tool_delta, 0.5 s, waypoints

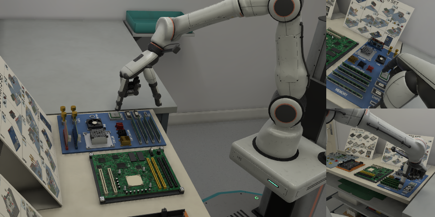R -13 726 1297, 13 97 -21, -94 6 -33, 90, tips 24 -9 177, 21 143 178, 9 62 105, -14 58 94, -31 55 84. Base. Camera 791, 5 49 87, 99 -11 0

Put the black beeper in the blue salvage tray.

R509500499499500503492t498507500i500494500m500500500r500500500l500500500 B500500500
